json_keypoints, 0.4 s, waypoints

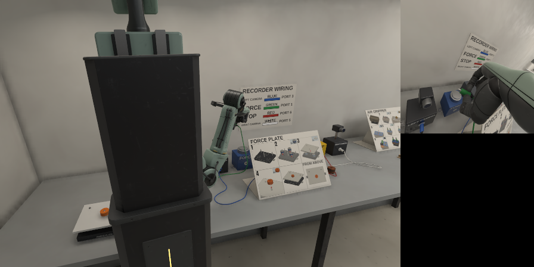R 332 -448 1135, 32 -7 -94, 61 -74 26, 1, tips 23 40 128, 26 67 130, 8 54 76, -14 52 68. Base. Camera -604 28 1480, 90 -27 -34, -30 -95 -3
{"arm": {"points": [293.4, -439.8, 1248.6, 325.5, -440.2, 1132.5, 338.6, -456.0, 1138.1], "thumb": [22.6, 39.9, 127.8], "index": [25.7, 66.6, 130.3], "middle": [8.3, 53.9, 75.7], "ring": [-14.2, 52.1, 67.7]}, "base": [0.0, 0.0, 0.000]}

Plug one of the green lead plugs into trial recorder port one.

{"arm": {"points": [293.6, -439.7, 1248.6, 326.1, -440.6, 1132.7, 338.4, -455.4, 1137.9], "thumb": [23.3, 47.4, 124.8], "index": [26.6, 58.9, 126.3], "middle": [8.3, 53.1, 76.3], "ring": [-13.8, 51.5, 68.0]}}
